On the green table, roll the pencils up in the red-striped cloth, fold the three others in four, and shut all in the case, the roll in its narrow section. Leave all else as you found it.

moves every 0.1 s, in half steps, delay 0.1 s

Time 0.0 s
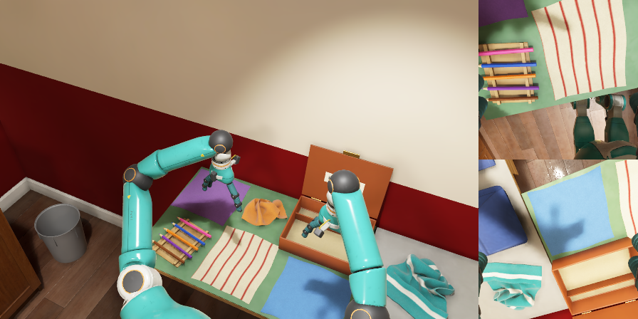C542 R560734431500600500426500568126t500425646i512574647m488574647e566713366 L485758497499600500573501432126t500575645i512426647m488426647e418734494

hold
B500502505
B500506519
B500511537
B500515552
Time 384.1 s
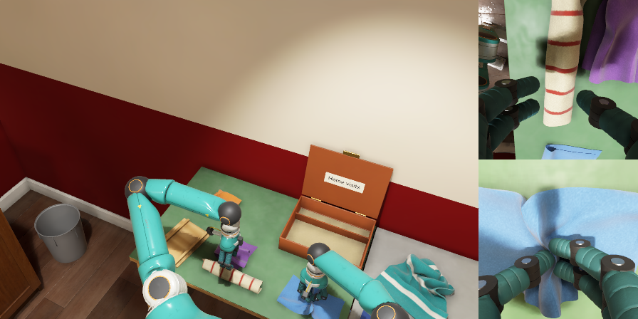C542 R558818444500600500410500544000t500488643i512500645m488502644e589741378 L491801466500600501542499591033t500525645i512475646m488475646e420742488

R500448502e492472492
R500450500
R500450500
R500450500
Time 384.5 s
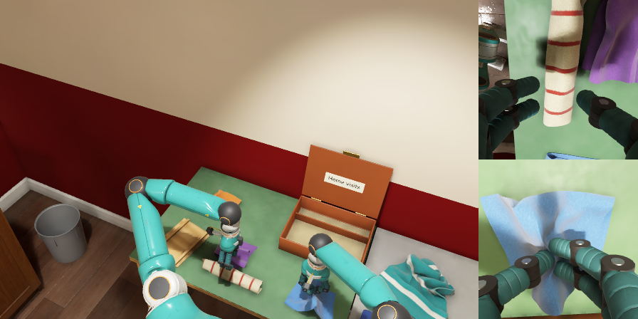C542 R558807444500600500410500544000t500488643i512500645m488502644e588736376 L491801466500600501542499591033t500525645i512475646m488475646e420742488

R502448500
R502450500
R500454500e489476495
R500460502
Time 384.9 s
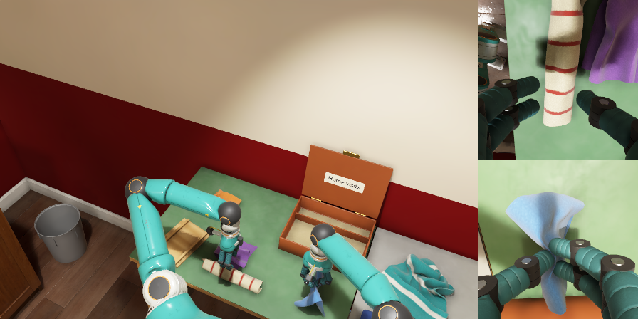C542 R558796444499600500410499544000t500488643i512500645m488502644e587731375 L491801466500600501542499591033t500525645i512475646m488475646e420742488

R500470500
R500480500
R502490500
hold
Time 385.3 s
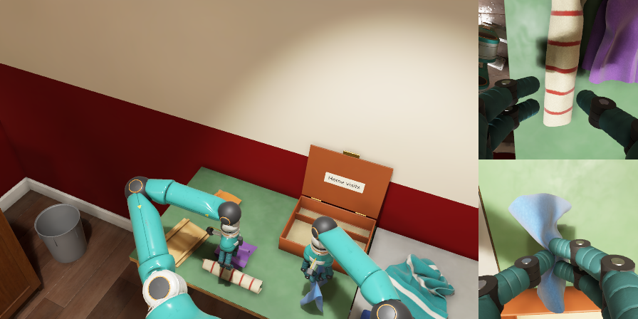C542 R558790444499600500410499544000t500488643i512500645m488502644e586729374 L491801466500600501542499591033t500525645i512475646m488475646e420742488

R498500500500500498500
hold
R500500500
hold
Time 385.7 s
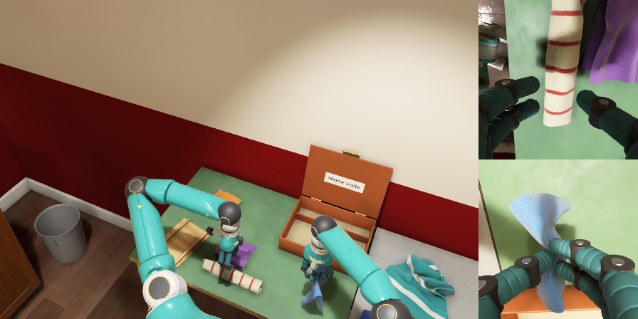C542 R558790444500600500410500544000t500488643i512500645m488502644e585729374 L491801466500600501542499591033t500525645i512475646m488475646e420742488

hold
hold
hold
hold
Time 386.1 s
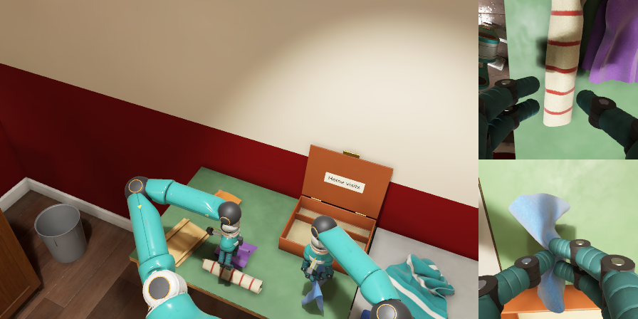C542 R558790444500600500410500544000t500488643i512500645m488502644e585729374 L491801466500600501542499591033t500525645i512475646m488475646e420742488

hold
hold
hold
hold
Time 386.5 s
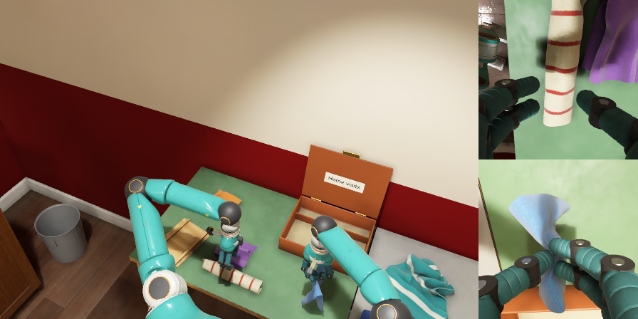C542 R558790444500600500410500544000t500488643i512500645m488502644e585729374 L491801466500600501542499591033t500525645i512475646m488475646e420742488

hold
hold
hold
hold
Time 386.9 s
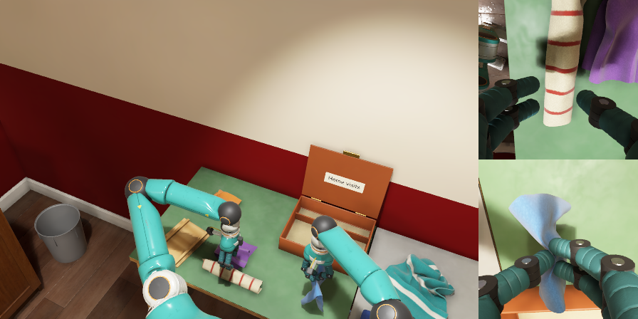C542 R558790444500600500410500544000t500488643i512500645m488502644e585729374 L491801466500600501542499591033t500525645i512475646m488475646e420742488

hold
hold
R506488499
R515472499
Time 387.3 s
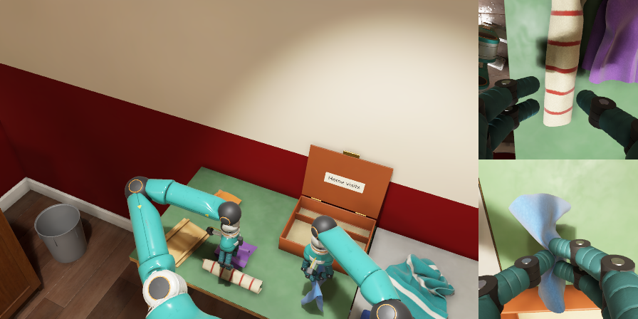C542 R558790444500600500410500544000t500488643i512500645m488502644e585729374 L491801466500600501542499591033t500525645i512475646m488475646e420742488

R523458497
R530450497
R538450495498502500500e497484485
R547456495498504500500e499486485
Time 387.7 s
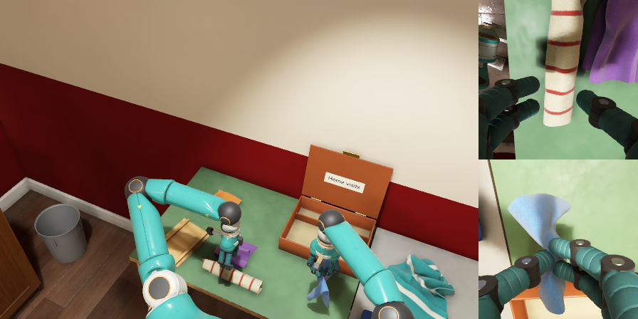C542 R564780443500600500410500544000t500488643i512500645m488502644e585726371 L491801466500600501542499591033t500525645i512475646m488475646e420742488

R555468494500508500500e506494485
R561478494500514500500
R565488493500516500500
R567492493500516500500
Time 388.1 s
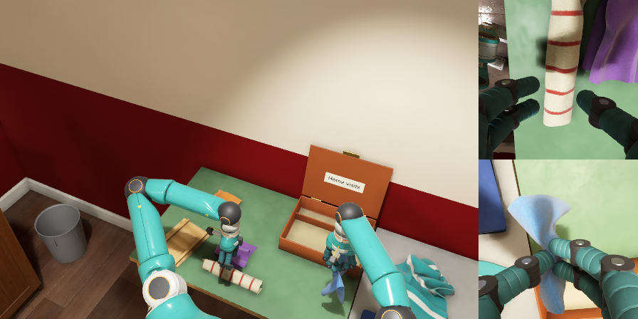C542 R576773442500600500414500551000t500488643i512500645m488502644e587726368 L491801466500600501542499591033t500525645i512475646m488475646e420742488

R568492491500514498500
R565492493500514498500
R561494494500514500500
R555496494498512500500e500500500
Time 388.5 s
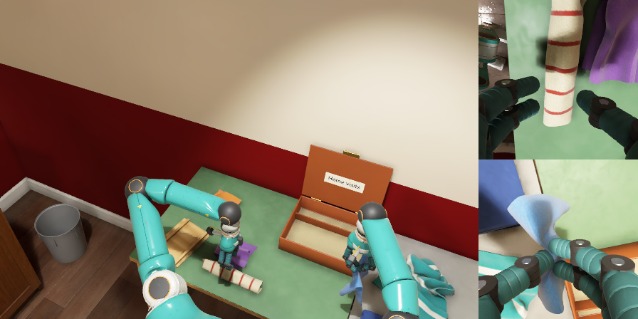C542 R590772440500600500420500560000t500488643i512500645m488502644e590728367 L491801466500600501542499591033t500525645i512475646m488475646e420742488

R540496495499508498500
R525494498500506498500
R513498499
hold
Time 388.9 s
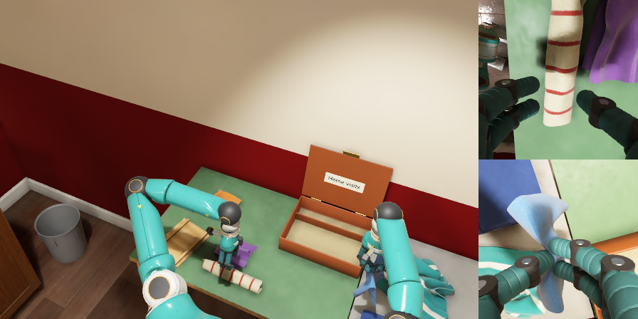C542 R598771439500600500424500565000t500488643i512500645m488502644e589728367 L491801466500600501542499591033t500525645i512475646m488475646e420742488

hold
R500500500
hold
hold
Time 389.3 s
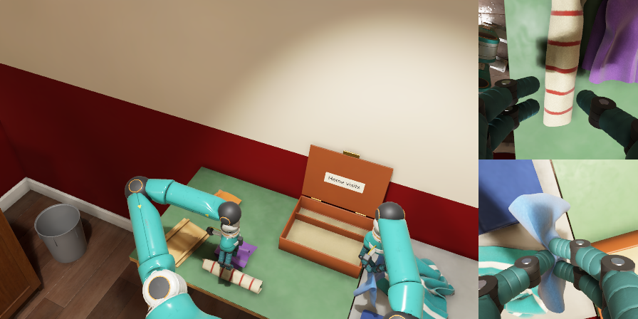C542 R598771439500600500424500565000t500488643i512500645m488502644e589728367 L491801466500600501542499591033t500525645i512475646m488475646e420742488

B504500505
B516499518
B532497536
L505504505498500501500 B545497551
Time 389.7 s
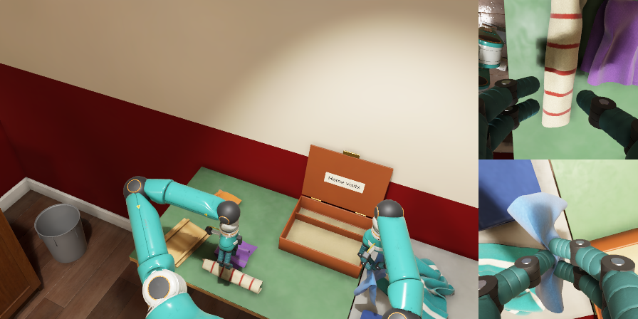C542 R598770446501600501422500562000t500488643i512500645m488502644e594728377 L490801469501600501539499592033t500525645i512475646m488475646e418742489

B552497559
B553497559
B546497552
B534497539
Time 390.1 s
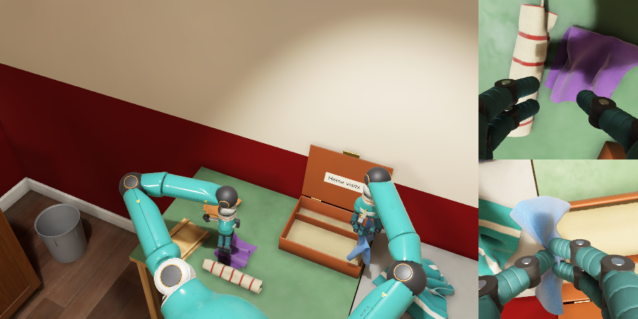C542 R598771483500600500412500548000t500488643i512500645m488502644e605728414 L488802487500600500523500597033t500525645i512475646m488475646e412742494

L499498498 B517499521
hold
hold
hold
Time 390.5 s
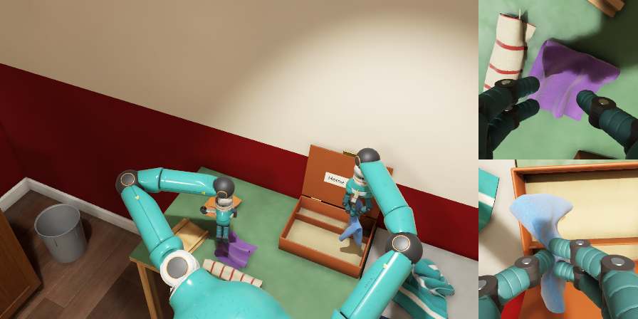C542 R596771494500600500410500543000t500488643i512500645m488502644e606728422 L485801492500600500517500599033t500525645i512475646m488475646e410742495

hold
hold
hold
hold
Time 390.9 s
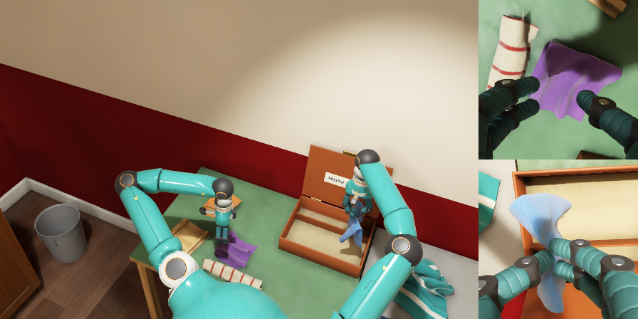C542 R596771494500600500410500543000t500488643i512500645m488502644e606728421 L485801492500600500517500598033t500525645i512475646m488475646e410742494

hold
hold
hold
hold
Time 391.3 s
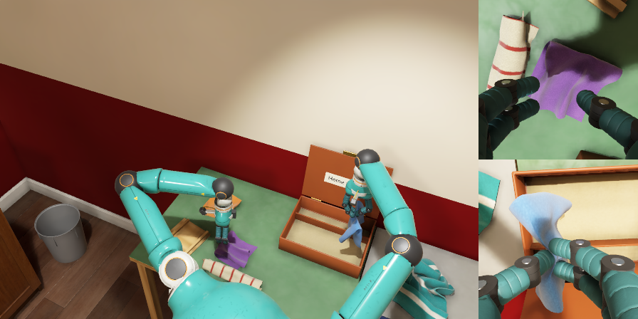C542 R596771494500600500410500543000t500488643i512500645m488502644e606728421 L485801492500600500517500599033t500525645i512475646m488475646e410742494

hold
hold
hold
hold
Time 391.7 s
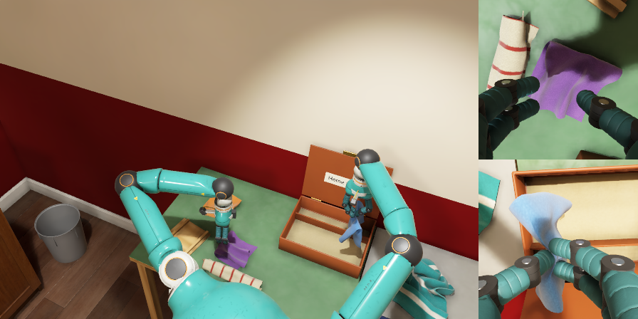C542 R596771494500600500410500543000t500488643i512500645m488502644e606728421 L485801492500600500517500599033t500525645i512475646m488475646e410742494

hold
hold
hold
hold
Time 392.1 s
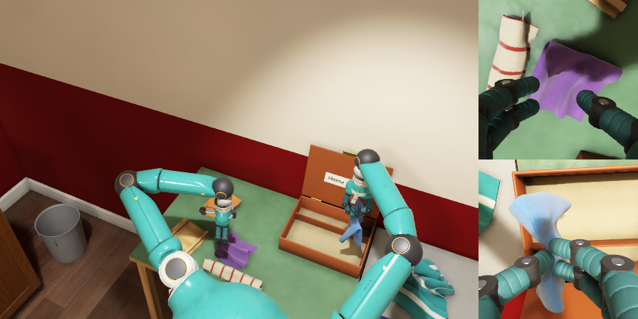C542 R596771494500600500410500543000t500488643i512500645m488502644e606728421 L485801492500600500517500599033t500525645i512475646m488475646e410742494

hold
hold
hold
hold
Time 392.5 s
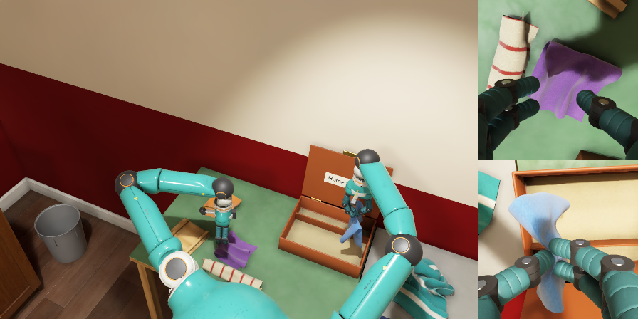C542 R596771494500600500410500543000t500488643i512500645m488502644e606728421 L485801492500600500517500599033t500525645i512475646m488475646e410742494

hold
hold
hold
R509500496498500500500
R519502490497500497500
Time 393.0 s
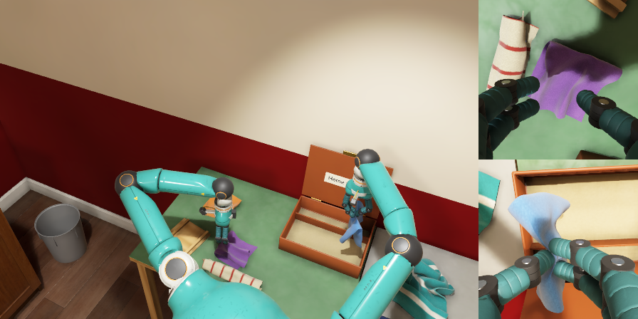C542 R596771493500600499410501543000t500488643i512500645m488502644e606728421 L485801492500600500517500599033t500525645i512475646m488475646e410742494

R529504482493500494500
R536504480491500494500
R540502479491502494500
R540504477492500492500
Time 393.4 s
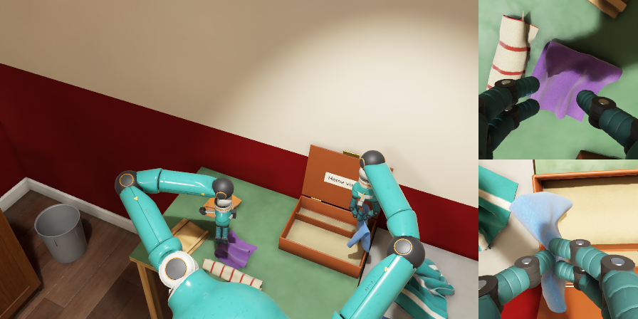C542 R604772489504600494410507543000t500488643i512500645m488502644e608729420 L485801492500600500517500599033t500525645i512475646m488475646e410742494

R541504475490500491500
R540504477490500491500e504498493
R540504477491500494500e504496491
R540506479491500494500
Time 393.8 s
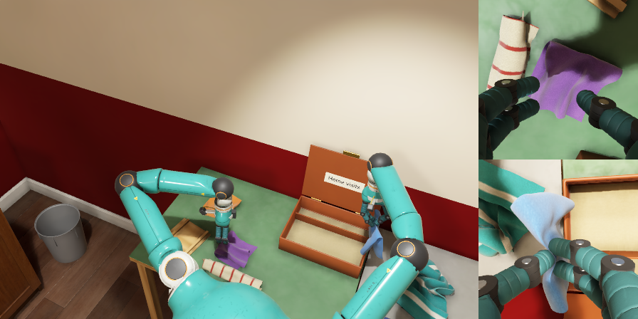C542 R613773484510599487411515542000t500488643i512500645m488502644e609729418 L485801492500600500517500598033t500525645i512475646m488475646e410742494

R536516480490502489500
R527526482489502487500
R511536490491500488500
R496544499493498488500
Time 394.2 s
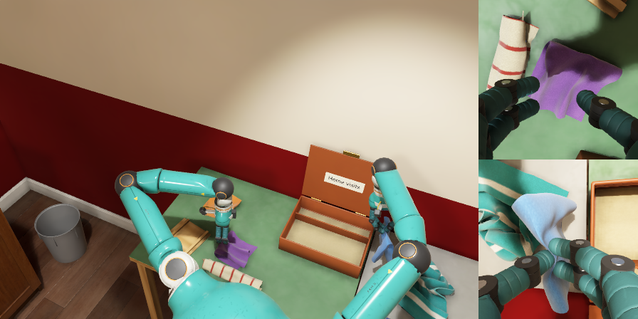C542 R619778480518596480412525542000t500488643i512500645m488502644e611731418 L485801492500600500517500599033t500525645i512475646m488475646e410742494

R484546507495500486500
R475540511495500486500
R468534513496500489500
R466532515498500491500e480500522
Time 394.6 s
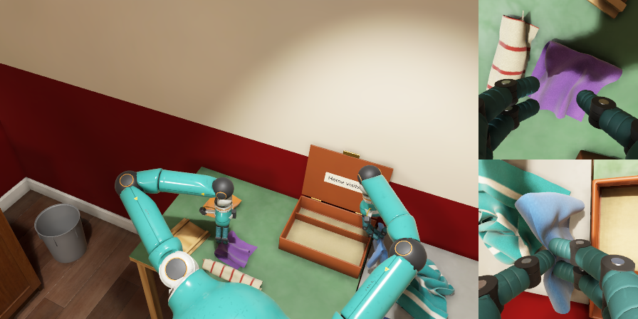C542 R614787482527593476415535540000t500488643i512500645m488502644e609733422 L485801492500600500517500599033t500525645i512475646m488475646e410742494

R463530516498500491500
R461526517496498491500
R463528518496498491500
R465528516498500491500
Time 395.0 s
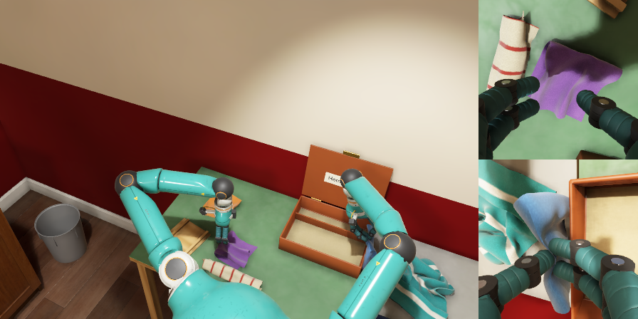C542 R606793486534590474418542539000t500488643i512500645m488502644e603734428 L485801492500600500517500599033t500525645i512475646m488475646e410742494

R465528516499500494500
R463530516499498494500
R463530516499498494500
R465530516499498494500
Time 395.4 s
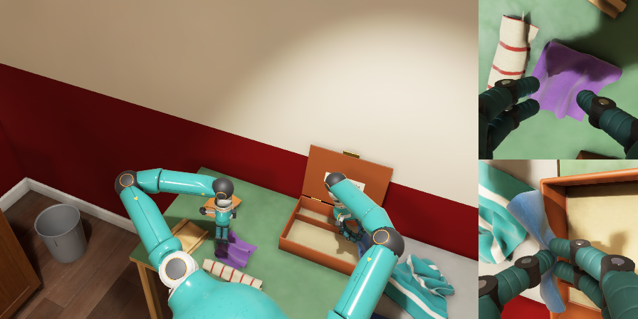C542 R598799489539588473420546538000t500488643i512500645m488502644e598737434 L485801492500600500517500599033t500525645i512475646m488475646e410742494

R470528515501498494500
R473524512501500496500e477508519
R479518509501500496500
R486512507
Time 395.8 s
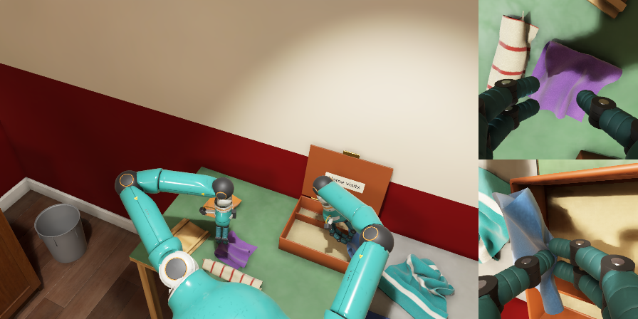C542 R593804492542587474422549537000t500488643i512500645m488502644e593739438 L485801492500600500517500599033t500525645i512475646m488475646e410742494

R493508503
hold
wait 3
R495502503
R490506506499498498500
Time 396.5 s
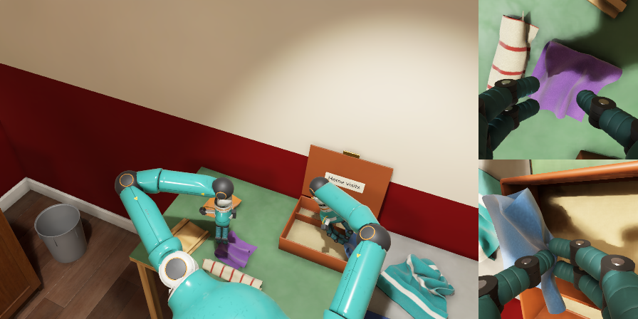C542 R592805492542587474422549537000t500488643i512500645m488502644e592740439 L485801492500600500517500599033t500525645i512475646m488475646e410742494

R484512508499498496500
R479516511501498496500
R476516513503498497500
R478516513
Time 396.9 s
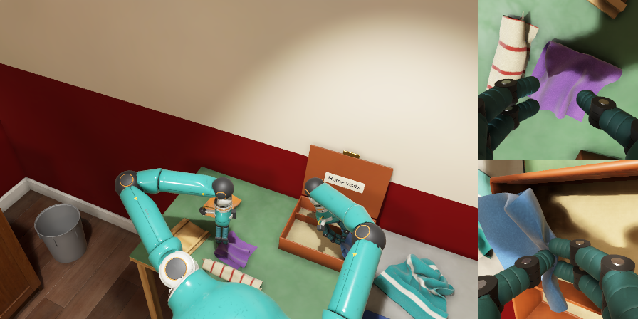C542 R588808495545586475422551536000t500488643i512500645m488502644e589742442 L485801492500600500517500599033t500525645i512475646m488475646e410742494

R478518513501500496500
R479522511501498496500
R479522509
R481522510
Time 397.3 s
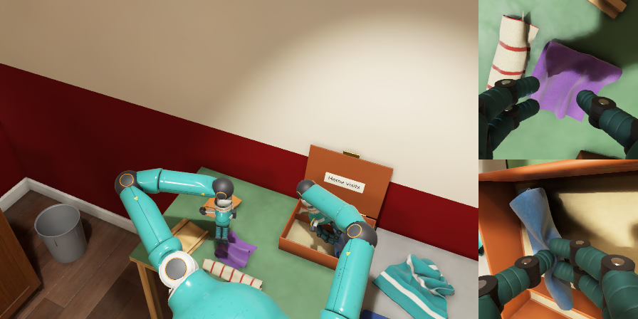C542 R583812497547585476423553536000t500488643i512500645m488502644e584746445 L485801492500600500517500599033t500525645i512475646m488475646e410742494

R481524510502500500500e483512510
R481524510e482508508
R482520508502498499500
R482516508
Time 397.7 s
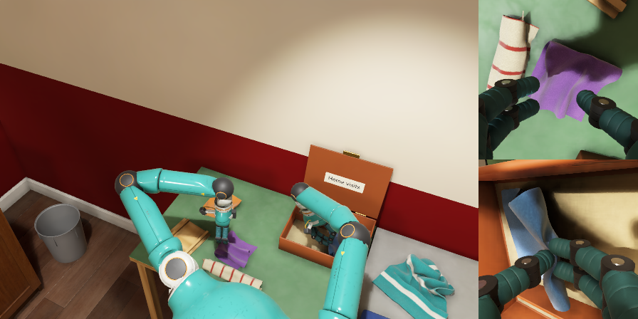C542 R579817499547585477423553536000t500488643i512500645m488502644e581748447 L485801492500600500517500599033t500525645i512475646m488475646e410742494

R486512505500500500500
R491506504
R495502503
hold
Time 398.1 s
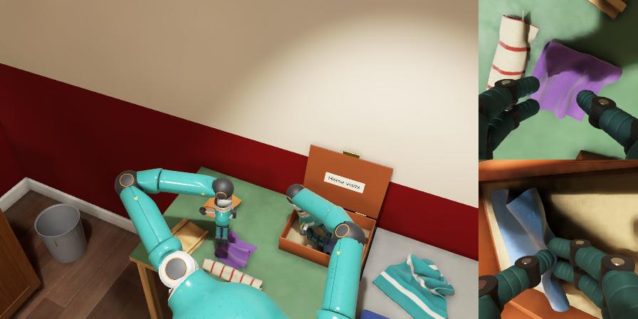C542 R577819500548585477423553536000t500488643i512500645m488502644e579750449 L485801492500600500517500598033t500525645i512475646m488475646e410742494

hold
Rt500512495 Lt500501500
Rt500506497i500498498m500500499
R500500500t500495501i500513501m500513502
Rt500487502i500523502m500522503
Rt500484502i500522501m500521502
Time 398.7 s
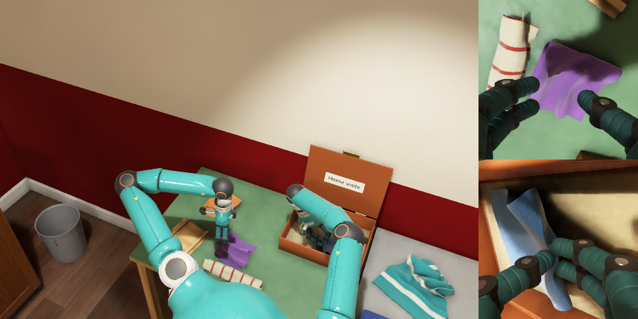C542 R577820501548585477423553536009t500485644i512509646m488511646e579750449 L485801492500600500517500599033t500526645i512475646m488475646e410742494

Rt500489502i500516501m500514501
hold
Rt500499500
hold
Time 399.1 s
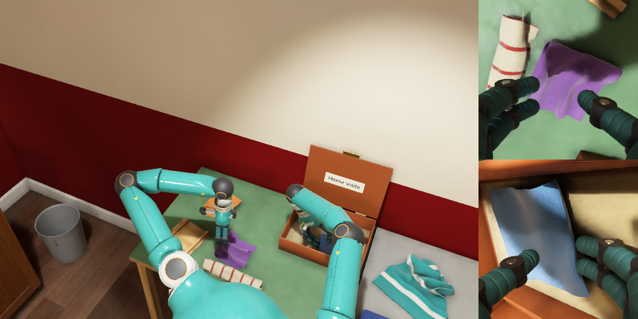C542 R577820501548585477423553536034t500474645i512525647m488525647e579750449 L485801492500600500517500599033t500526645i512475646m488475646e410742494

hold
L500500502
R493492503 L495496513500498500500
R486484507501500502500 L490494524500494500500
R484478508503500507500 L486492534500484500500
R484476507504500509500 L484490539500472500500
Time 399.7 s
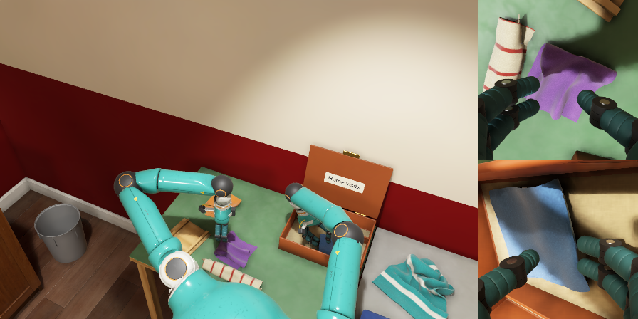C542 R575817502547586478423552537034t500474645i512525647m488525647e578749449 L484800495500600500514500599033t500526645i512475646m488475646e408742494

R485474505504500509500 L483488545500466500500
R481470504505500512500 L484488552500466500500
R479466503507500514500 L485488556500466500500
R477466503507500514500 L489490557500466500500
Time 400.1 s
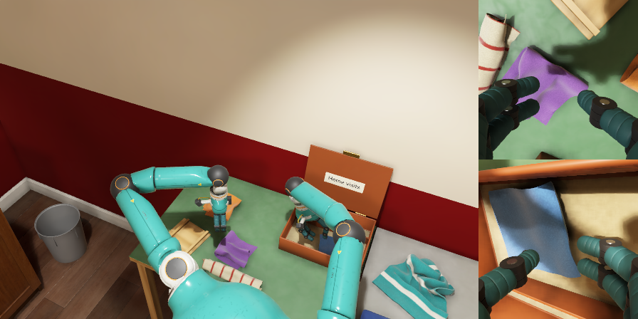C542 R570811503540590481419544538034t500474645i512525647m488525647e580745447 L480798506500600499489501599033t500526645i512475646m488475646e406744493

R477466501507500514500 L491490557500466500500
R474466498507500516500 L492492558502466500500
R474464498507500516500e509474488 L494492560502466500500
R474464498507500516500 L494492560500466500500
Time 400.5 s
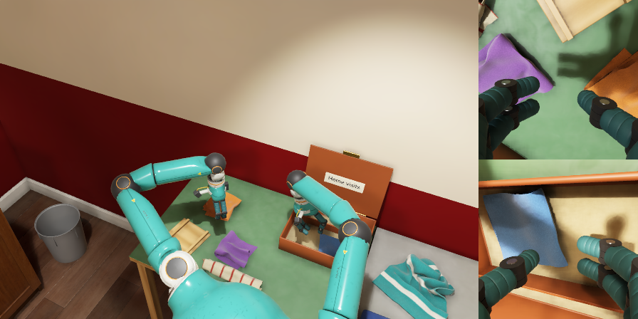C542 R565804503529595486414532540034t500474645i512525647m488525647e582740444 L479796518500600500464500593033t500526645i512475646m488475646e408744494

R471466499507502516500 L496494559500466500500
R467470498507502514500 L497494557500466500500
R459474499505500512500 L500496551500468500500
R447478498505500512500 L504498542502474500500
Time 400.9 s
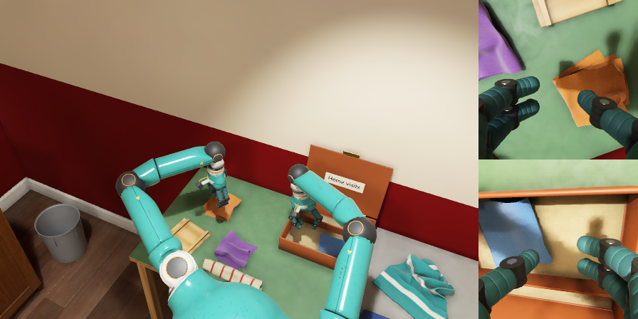C542 R558797502519598491412521542034t500474645i512525647m488525647e583737442 L478794531500600499441501581033t500526645i512475646m488475646e412743497

R431490498504502509500 L505498530502480500500
R420500500503502507500e462496512 L506500520500482500500e516490504
R416504501503502507500e456498514 L507500516500484500500
R416506499503502507500e453500516 L507498516502486500500
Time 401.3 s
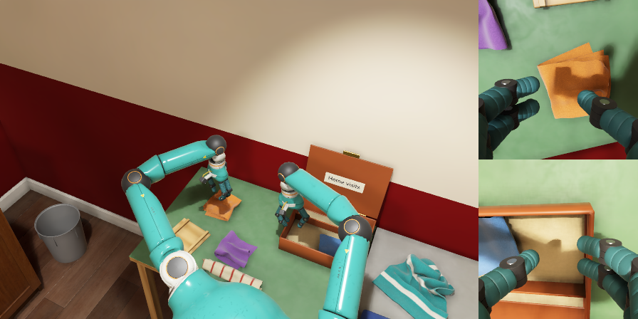C542 R542795502512599494411514543034t500474645i512525647m488525647e576736445 L479795537500600499429500571033t500526645i512475646m488475646e416742498

R416506499503502507500 L508502516500486500500
R414506498503502505500 L508502516500484500500
R416506499503502505500 L508502516500486500500
R416506499503502505500 L508502516500486500500
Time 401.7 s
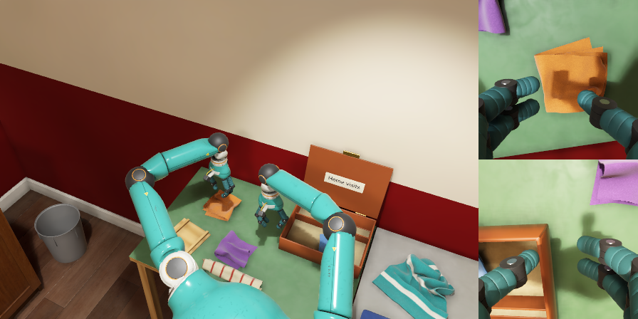C542 R523796502509600496411510545034t500474645i512525647m488525647e565737448 L481794541500600500422500562033t500526645i512475646m488475646e419741500

R416506501503502507500e443504507 L508502516500484500500
R414506500503500507500 L509500514500486500500
R416506499503500505500 L509500514500486498500
R416506499505502505500 L511502515500486500500
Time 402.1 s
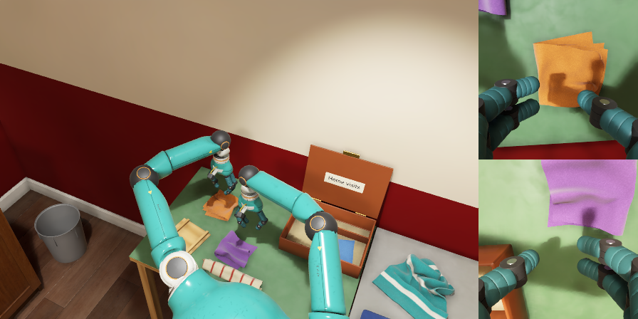C542 R505798502504600497411505546034t500474645i512525647m488525647e552739449 L483795544500600499415500553033t500526645i512475646m488475646e422741501

R422504500505502505500 L509502514500486500500
R432504500503502505500 L507502514500488500500
R449504500501502504500 L506500510502490500500
R465504500 L504500507502494500500
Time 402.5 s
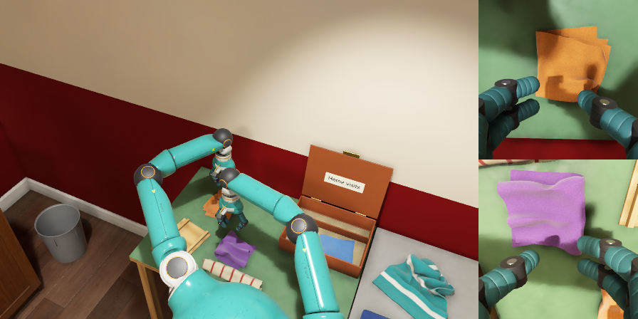C542 R489799502501600500412501547034t500474645i512525647m488525647e540743449 L485795548500600499411500545033t500526645i512475646m488475646e425741502

R484502498501500502500
R496500499
hold
hold
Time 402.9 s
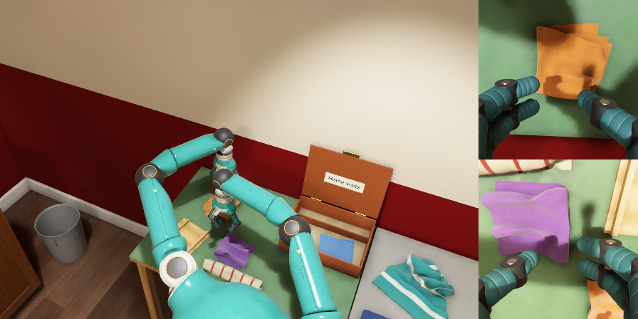C542 R486799502500600500412500548034t500474645i512525647m488525647e539743449 L485795548500600500410500543033t500526645i512475646m488475646e425741503

R498510501t500504500i500496500m500496500
R495522503t500502500i500498500m500498500
R495534505t500508498i500493498m500494498e491516504
R497542505t500501500i500498500m500499500e493518504
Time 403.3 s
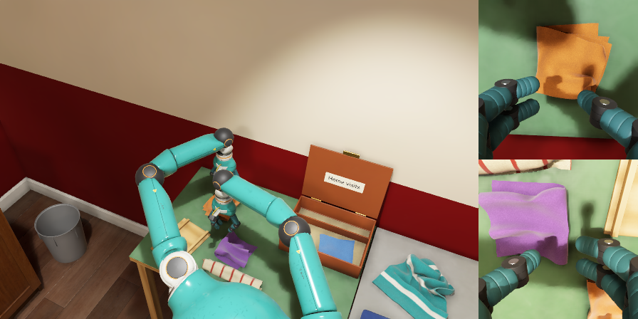C542 R485802502500600500412500548029t500476645i512523647m488523646e538745449 L485795548500600500410500543033t500526645i512475646m488475646e425741503

R495548505t500507498i500494499m500495499e493520504
R495550505t500499501i500501501m500500501
R497548503t500503500i500498500m500498500
R500548502t500497502i500502501m500501501
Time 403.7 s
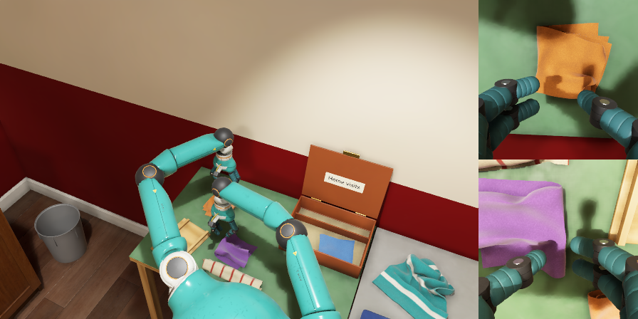C542 R484813503500600500412500548022t500481644i512519646m488520646e537751450 L485795548500600500410500543033t500526645i512475646m488475646e425741503

R502546500t500498501
R502540500
R502530500
R502520500t500499500i500501500
